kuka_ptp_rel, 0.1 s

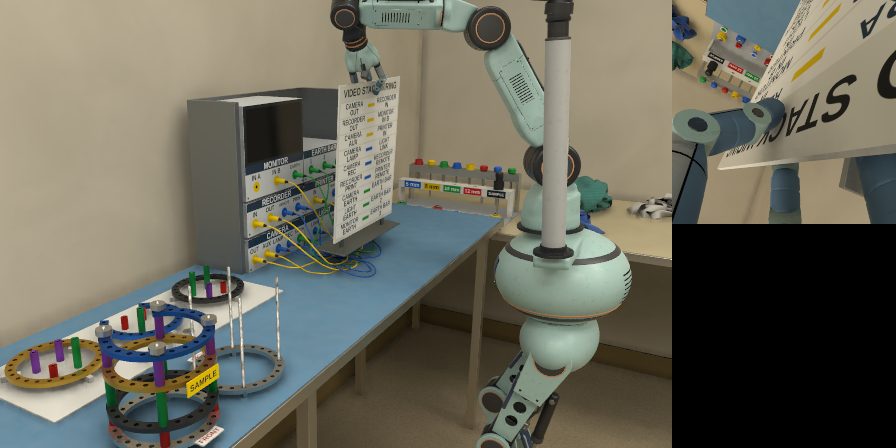R joints -27 20 66 -35 107 21, 469 77 478, -2 -59 -81, 100 -1 -1, 3, tips 0 -8 145, 9 7 147, -8 6 147. Torso joints 320. Base. Camera -309 1647 606, 47 -83 -28, -87 -49 0

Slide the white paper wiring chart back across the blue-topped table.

PTP_REL {A1 0.09, A2 0.00, A3 0.17, A4 -0.05, A5 -0.31, A6 -0.41}
GRIP(8.1)
SET_base({forward -27.2, left 0.4, turn_left -0.05})
